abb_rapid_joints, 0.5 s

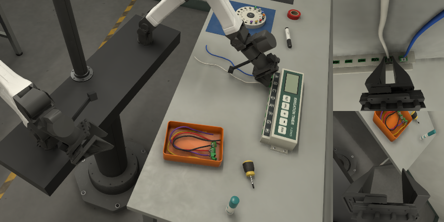R joints -7 -62 163 42 69 116, 259 -227 133, 60 28 -75, 75 -52 41, 75. L joints -6 38 102 -9 94 4, 599 369 25, 74 15 -65, -21 98 -2, 19. Camera 663 -585 966, -29 53 -80, 86 50 2
T_ROB_R: MoveAbsJ [-7.4,-61.5,162.8,41.9,69.1,116.5], vmax, fine, tool0;
T_ROB_R: g_MoveTo 75.0;
T_ROB_L: MoveAbsJ [-6.5,38.3,101.6,-9.0,93.7,4.4], vmax, fine, tool0;
T_ROB_L: g_MoveTo 19.0;

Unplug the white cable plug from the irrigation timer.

T_ROB_L: MoveAbsJ [-6.2,31.7,103.8,0.4,94.1,4.4], vmax, fine, tool0;
T_ROB_L: g_MoveTo 9.0;
